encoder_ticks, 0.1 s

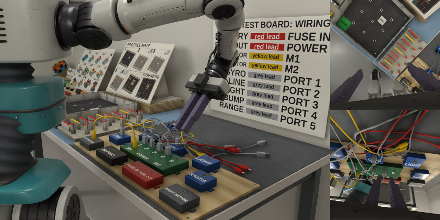R joints 51 111 -81 104 -56 95 -144, 116 -459 103, -46 51 -72, -76 -65 2, 21. L joints 122 1 -95 69 -59 98 -111, 439 -43 330, 0 0 -100, 0 -100 0, 128. Torso joints 336. Base. Camera -709 -447 364, 97 4 -25, 4 -100 0
2627,3313,1124,3236,1408,3129,411,21,3431,2060,971,2833,1376,3158,783,128,336,0,0,2048

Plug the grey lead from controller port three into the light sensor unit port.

2630,3342,1191,3249,1380,3169,475,21,3431,2060,971,2833,1376,3157,783,128,336,0,0,2048
